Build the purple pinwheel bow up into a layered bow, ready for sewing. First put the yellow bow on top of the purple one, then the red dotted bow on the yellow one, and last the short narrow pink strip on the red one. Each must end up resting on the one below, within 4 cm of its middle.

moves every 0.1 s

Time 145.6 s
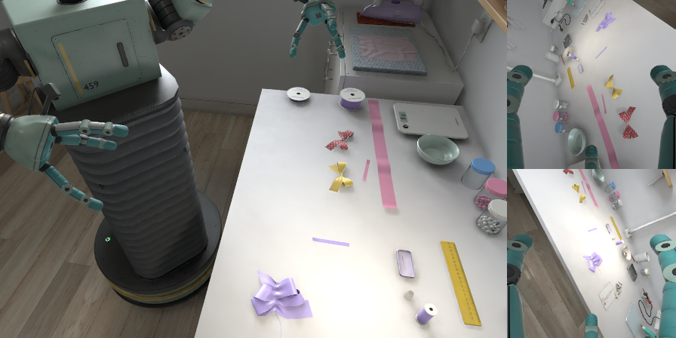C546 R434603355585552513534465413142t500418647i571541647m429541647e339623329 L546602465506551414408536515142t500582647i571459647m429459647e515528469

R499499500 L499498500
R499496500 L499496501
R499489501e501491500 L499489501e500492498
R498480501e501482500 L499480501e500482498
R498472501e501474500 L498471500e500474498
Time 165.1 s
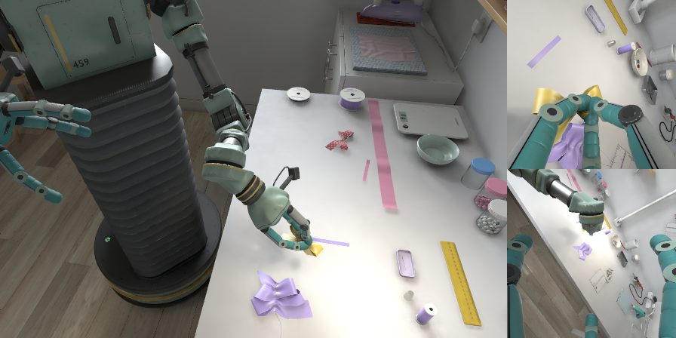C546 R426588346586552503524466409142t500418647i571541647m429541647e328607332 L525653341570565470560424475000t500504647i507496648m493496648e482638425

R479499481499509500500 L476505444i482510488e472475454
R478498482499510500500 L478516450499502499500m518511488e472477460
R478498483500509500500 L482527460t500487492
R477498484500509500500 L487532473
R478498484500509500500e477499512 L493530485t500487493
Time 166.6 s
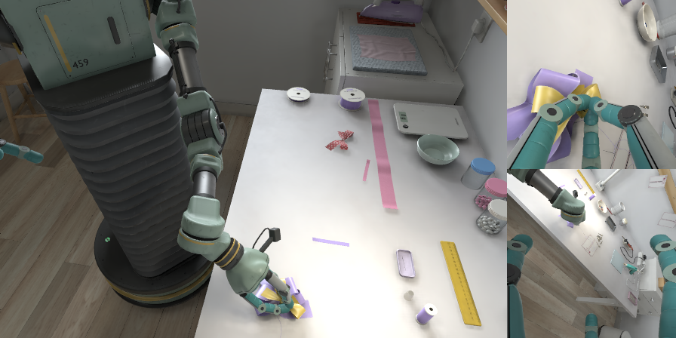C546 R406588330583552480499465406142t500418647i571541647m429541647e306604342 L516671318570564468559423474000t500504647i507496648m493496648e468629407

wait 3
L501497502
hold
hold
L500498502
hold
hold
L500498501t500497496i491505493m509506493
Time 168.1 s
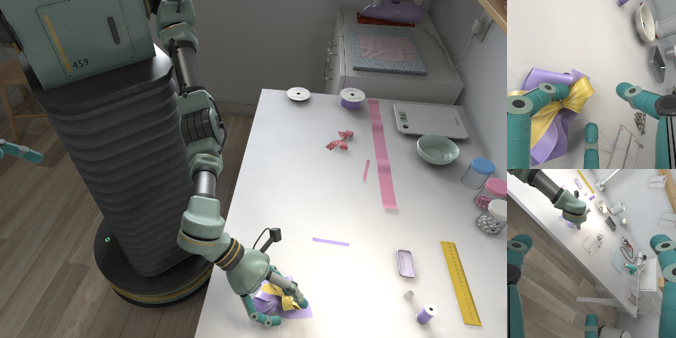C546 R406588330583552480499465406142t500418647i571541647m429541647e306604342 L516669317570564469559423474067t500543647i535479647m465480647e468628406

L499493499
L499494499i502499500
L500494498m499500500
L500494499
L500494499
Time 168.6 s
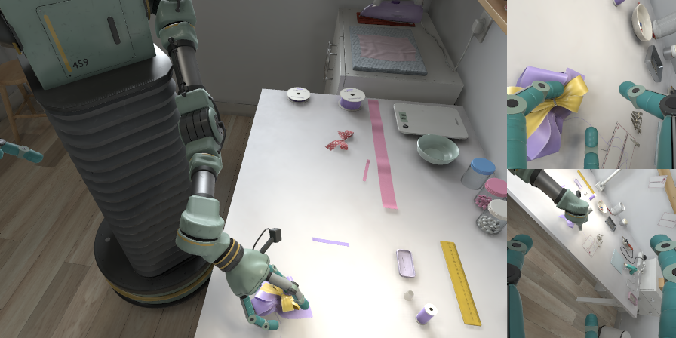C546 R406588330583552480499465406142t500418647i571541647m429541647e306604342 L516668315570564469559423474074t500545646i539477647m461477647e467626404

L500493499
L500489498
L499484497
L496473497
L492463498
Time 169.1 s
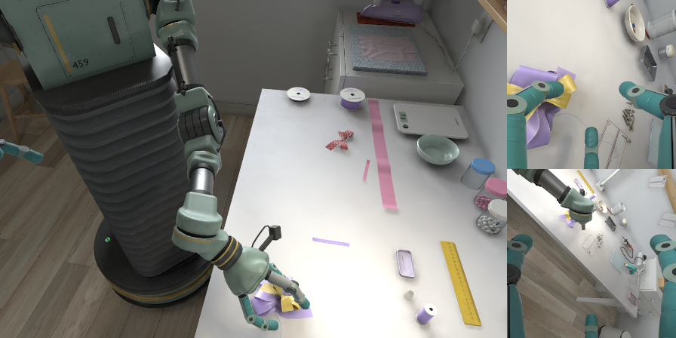C546 R406588330583552480499465406142t500418647i571541647m429541647e306604342 L515661314570564468559423474074t500545646i539477647m461478647e467624403

L484461511e505504505
L475468528e506519517
L469478541e505529526
R501499502 L467484545e502530527
L471489541e500524522
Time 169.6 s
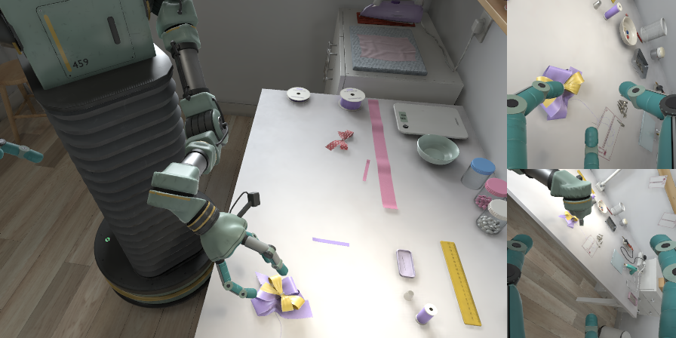C546 R407588330583552480499465406142t500418647i571541647m429541647e306604342 L504649326570564468558423474074t500545646i539477647m461478647e469632410

L476492534
L484495523
hold
hold
hold
hold
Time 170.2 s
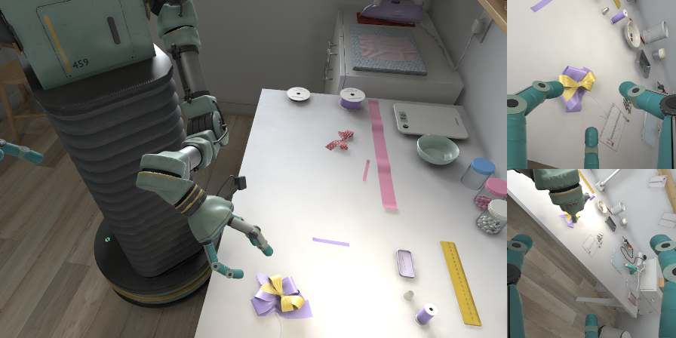C546 R407588330583552480499465406142t500418647i571541647m429541647e306604342 L498648333570564468559423474074t500545646i539477647m461478647e469637416

L503498508500499500500
L507498516500498500500
L514498530500496500500
L520498541500494500500e515512523
L525498551500491501500e518514528
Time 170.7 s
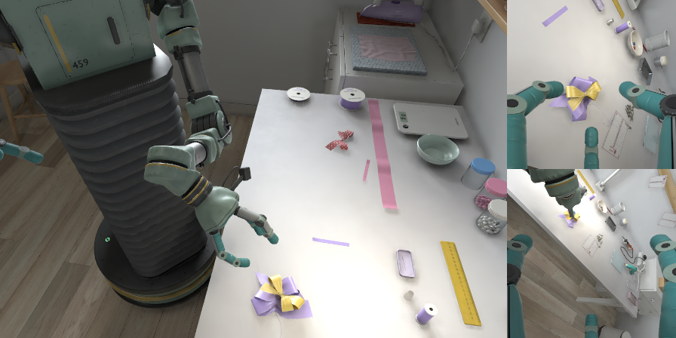C546 R407588330583552480499465406142t500418647i571541647m429541647e306604342 L502648341571564471560423476074t500545646i539477647m461478647e472640421

L528498557500490501500e517514530
L528498559500488501500e504518530
L529498560501487500500e485522527
L529498560501486500500e475522523
L529499561501485500500e477518521
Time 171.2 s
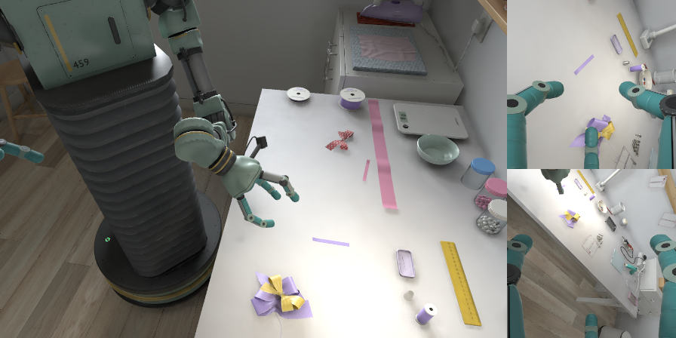C546 R407588330583552480499465406142t500418647i571541647m429541647e306605342 L514647366574565483564424487074t500545646i539477647m461478647e471649434

L530498561501485500500e482514519
L530498561501484500500
L530499561501484500500
L530500560500484501500e495508516
L530501560500485501500
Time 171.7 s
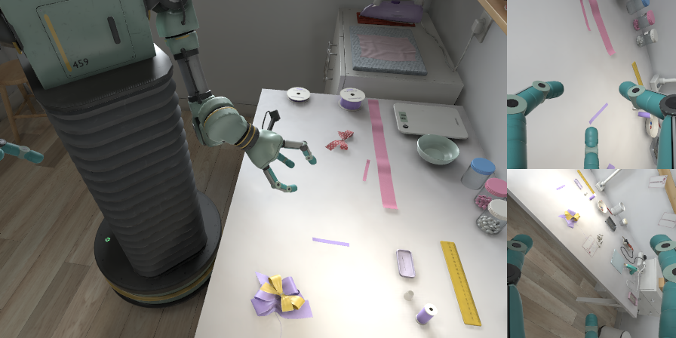C546 R407588330583552480499465406142t500418647i571541647m429541647e306604342 L527647392575566500566425501074t500545646i539477647m461478647e466654442

L530501560500485501500
L529502560501485500500e499506515
L529504560501485500500e501505516
L529507560500486500500e506505522
L529508560500486500500e515503530
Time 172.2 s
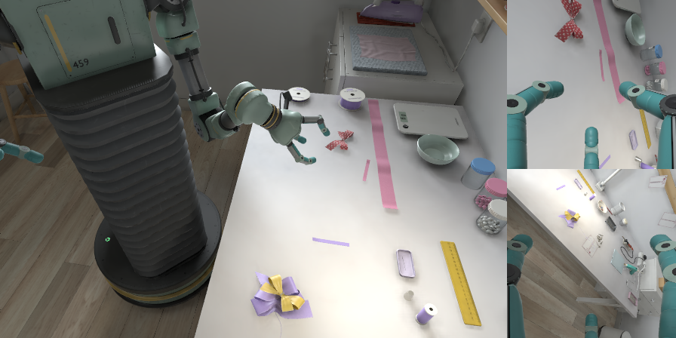C546 R407588330583552480499465406142t500418647i571541647m429541647e306605342 L540649418573566517565425515074t500545646i539477647m461478647e467657451

L529509560500487500500
L529510558500488501500
L527510553500490501500
L523510547500492500500
L517507536500495500500
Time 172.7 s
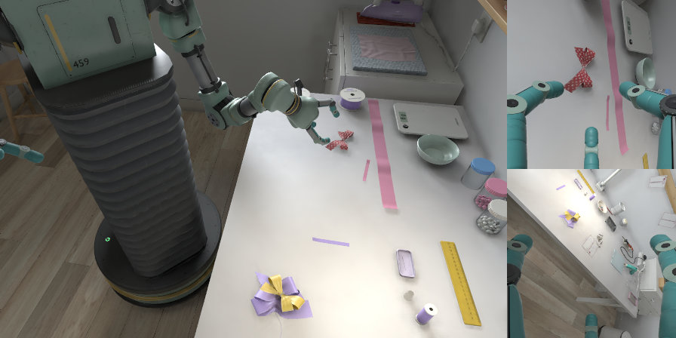C546 R407588330583552480499465406142t500418647i571541647m429541647e306605342 L552654443569567529562426526074t500545646i539477647m461478647e475657467

L512505526500497500500
L507502514500498500500
L503501506
hold
hold
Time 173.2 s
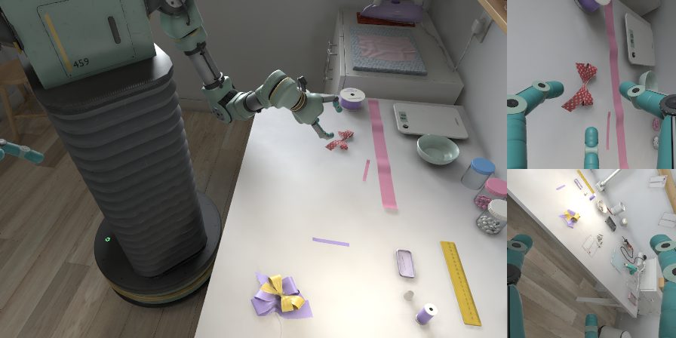C546 R407588330583552480499465406142t500418647i571541647m429541647e306605342 L555655449568567531561426528074t500545646i539477647m461478647e477657473

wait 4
L499500500
hold
hold
hold
L503502501t500496500i496502500m504502500
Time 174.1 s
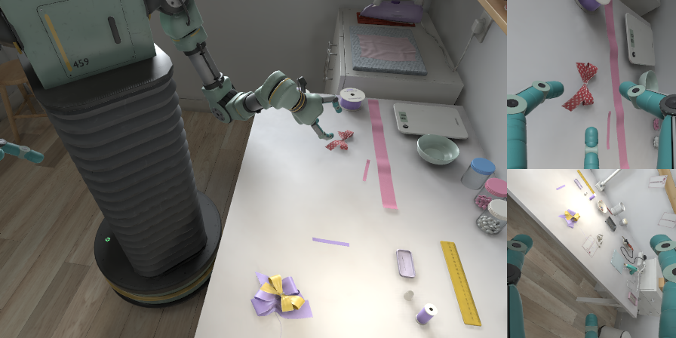C546 R407588330583552480499465406142t500418647i571541647m429541647e306605342 L555656449568567531561426528074t500545646i539477647m461478647e477657473

L507505501t500495500i496503500
L514511501i496503500m504503500
L520517501t500495500i496503500m505503500
L525523501t500496500i495502500m505503500
L528527501t500495500i495502500m505503500
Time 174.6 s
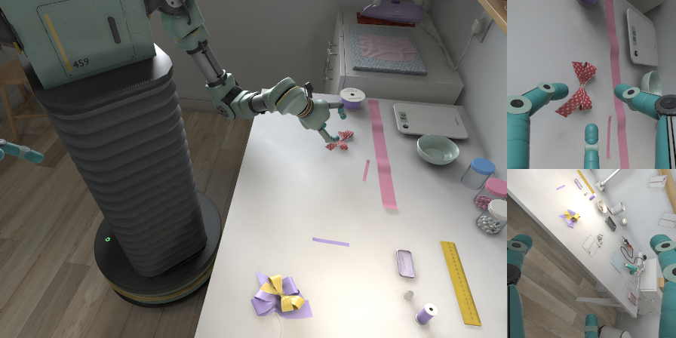C546 R407588330583552480499465406142t500418647i571541647m429541647e306605342 L561661449567567532561425528061t500538646i534481647m467481647e481655477

L526528500499501500500t500495500i495502500m505503500
L521527500t500496500i495503500m505503500
L514522500t500496500i496503500m505503500
L509517501t500496500i496503500m505503500
L505513501t500496500i495503500m505503500
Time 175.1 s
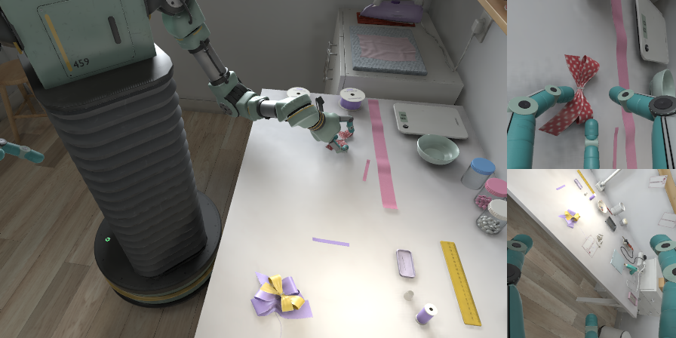C546 R407588330583552480499465406142t500418647i571541647m429541647e306605342 L570672449568567531561426528046t500532646i527484647m474485647e483654478

L503510501t500496500m505503500
L501507500t500496500i495503500m505502500
L499504500t500496500i495502500m505502500
L498503500t500496500i495501500m505502500
L498503500t500496500i495501500m505501500
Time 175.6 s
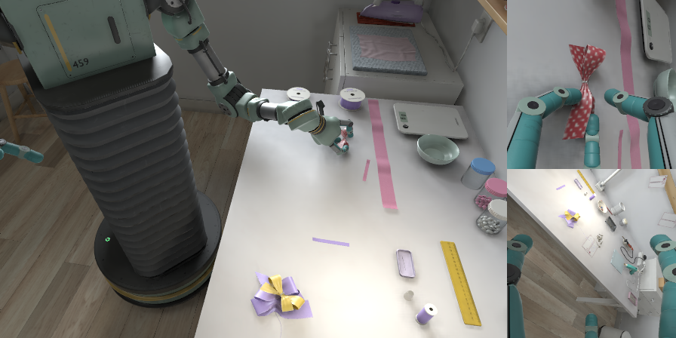C546 R407588330583552480499465406142t500418647i571541647m429541647e306605342 L571675449568567531561426528030t500526646i520491646m481491646e482654478

Lt500496500i495500500m504501500
L498503500t500496500i496500500m504501500
Lt500496500i496500500m504501500
Lt500496500i496500500m504501500
L498502501t500496501i496500501m504501501
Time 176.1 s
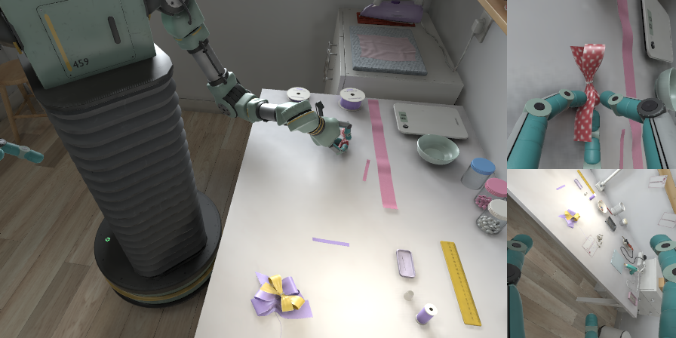C546 R407588330583552480499465406142t500418647i571541647m429541647e306605342 L570676448568567531561425528017t500520646i515494646m487494646e481655478

L498502500t500496500i496500501m504501501e501500501
L498503500t500495500i496500501m504501501e501500501
L498503500t500494500i495500501m505501500
L498503501i495500500m506501500
L498503501t500495500i494500500m506501500
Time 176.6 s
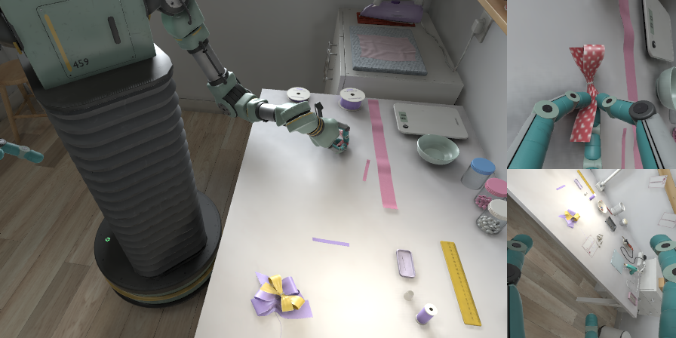C546 R407588330583552480499465406142t500418647i571541647m429541647e306605342 L570676448568567531561425528006t500513647i511498647m492498647e481655478

Lt500494500i494500500m506501500
Lt500493499i493500500m507501499
L499498501t500492496i491501496m509503495
L499492501t500480489i476510485m523511484
L499482500t500470480i465516471m534517470
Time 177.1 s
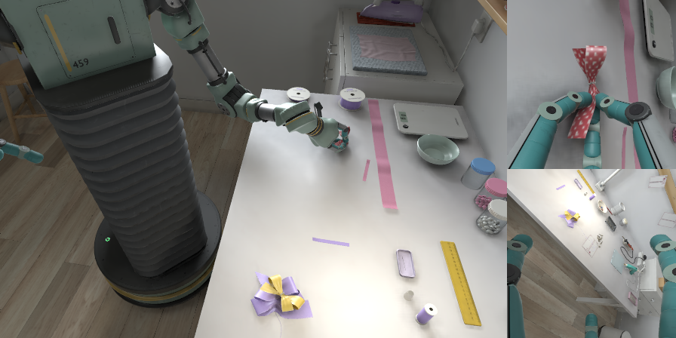C546 R407588330583552480499465406142t500418647i571541647m429541647e306605342 L569676448568567530561426528002t500511648i510498648m494498648e481655478

L499470498t500468478i462519466m537520465
L497464495
L495463491t500470479e513494487
L493470488e511494485
L493478487
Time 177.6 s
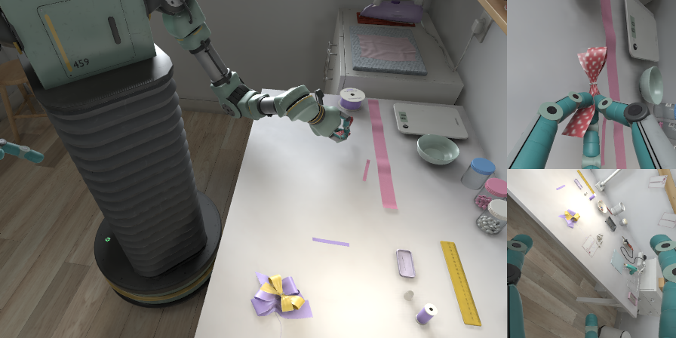C546 R407588330583552480499465406142t500418647i571541647m429541647e306605342 L568663445568567530561426528000t500509647i509499648m495497648e485653474

L495488491
hold
hold
hold
L500499501
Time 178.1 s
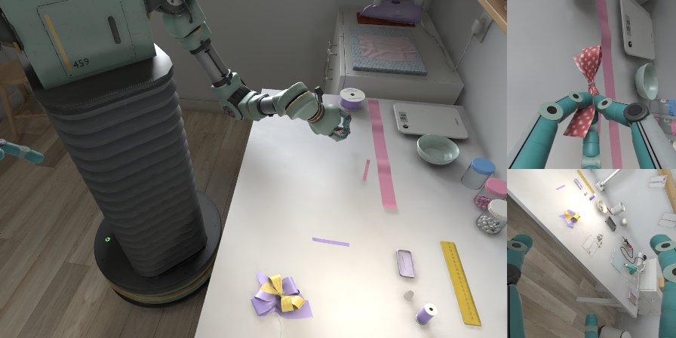C546 R407588330583552480499465406142t500418647i571541647m429541647e306605342 L566660442568567530561426528000t500508647i509499648m495496648e486653472

hold
hold
hold
hold
hold
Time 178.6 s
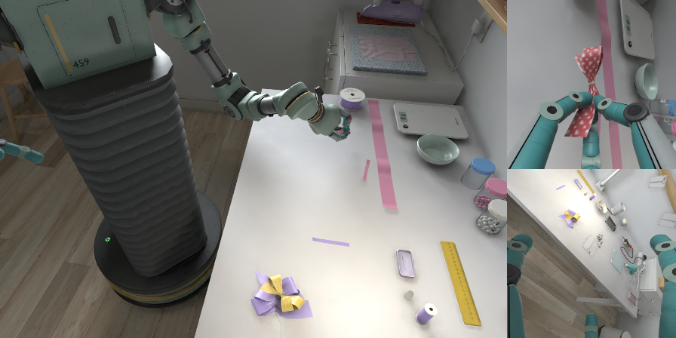C546 R407588330583552480499465406142t500418647i571541647m429541647e306605342 L567660442568567530561426528000t500508647i510499648m495496648e486653472

hold
hold
hold
hold
Lt500472480
hold
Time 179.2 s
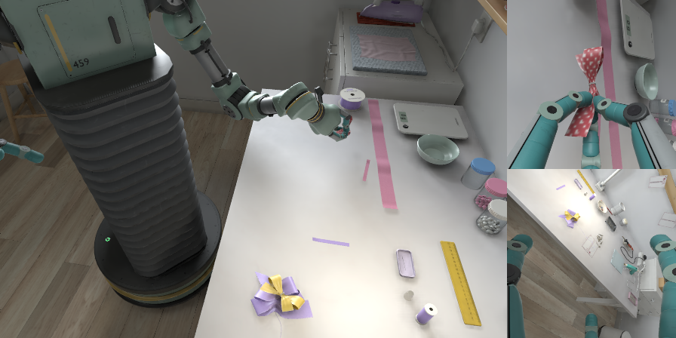C546 R407588330583552480499465406142t500418647i571541647m429541647e306605342 L567660442568567530561426528000t500506646i511499648m497498647e486653472

hold
Lt500475482
hold
hold
hold
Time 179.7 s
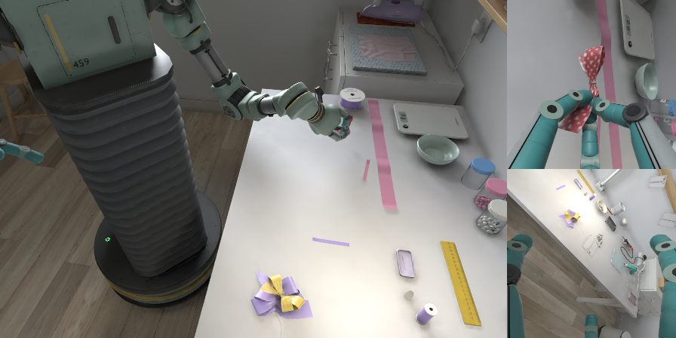C546 R407588330583552480499465406142t500418647i571541647m429541647e306605342 L567660442568567530561426528000t500504645i512500648m498495648e486653472

Li460516465
L499498500t500478485i462515469m531521469
L496497494t500482488i466513475m527519475
L492495486500501500500t500484491i469511479m524517479
L486493471500503500500t500487493i471509482m522516482
L480490458500505500500t500488493i473508483m520516484
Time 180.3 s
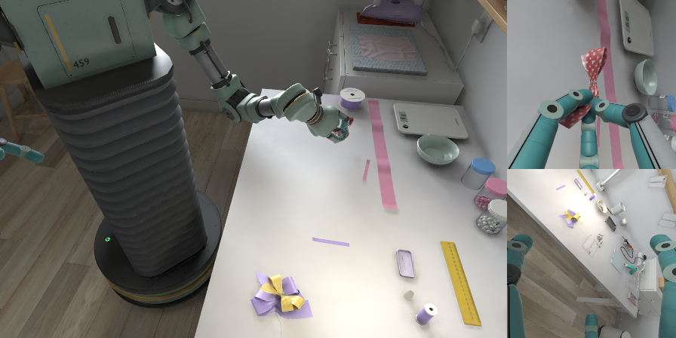C546 R407588330583552480499465406142t500418647i571541647m429541647e306604342 L564659438568567530561426527000t500504645i513500649m498494648e485653468

L474488447500507500500t500489494i474507484m518515485
L471488442500509500500t500490494i475507485m517515486e487499459
L470489440500510499500t500491495i475506486m516514487e486498460
L470490440500510499500i476506486e486496462
L470491440500511499500i476506487m515514488
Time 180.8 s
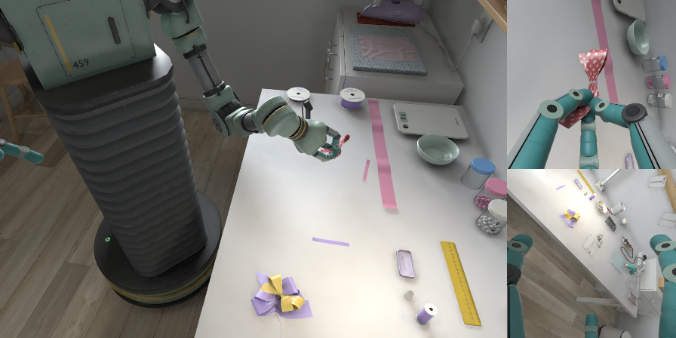C546 R407588330583552480499465406142t500418647i571541647m429541647e306605342 L553655413572566521564425519000t500504645i513501649m499494648e479653451

L470492440500511500500
L470493440500512500500i477505487
L470494439500512499500t500492496
L470495440500512499500i477505488m514514489
L470495439499512499500
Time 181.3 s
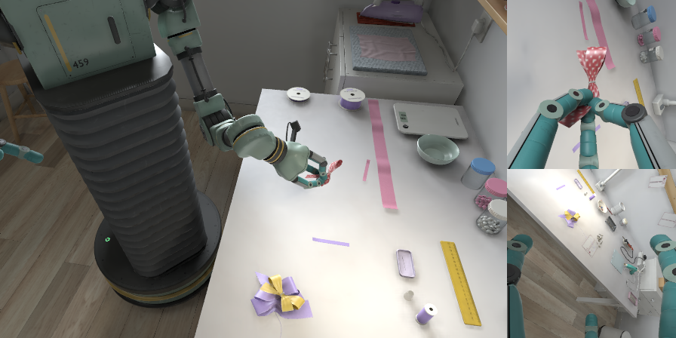C546 R407588330583552480499465406142t500418647i571541647m429541647e306604342 L540652385575566509565425507000t500504645i513501649m499494647e472649436

L471496439499512500500e494486471
L471496440499512500500e495485471
L470496440499512500500e495483470
L470496440499512499500e492481469
L470496439500511499500e491478467
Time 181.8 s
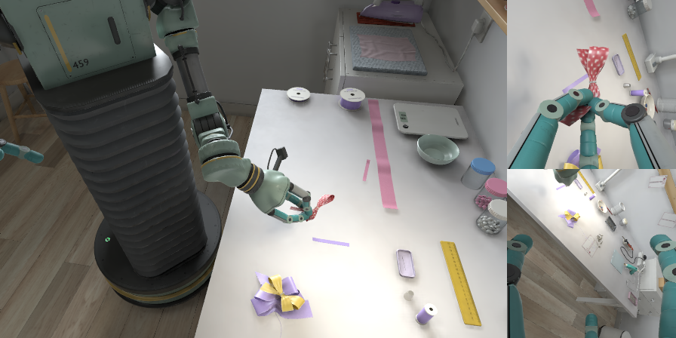C546 R407588330583552480499465406142t500418647i571541647m429541647e306604342 L527651358576565495565424496000t500504645i513501649m499494648e469643423

L470496439500511500500e490475466
L470498439499510500500e489473465
L471501441499510500500
L471510442499509500500
L473518446499508500500
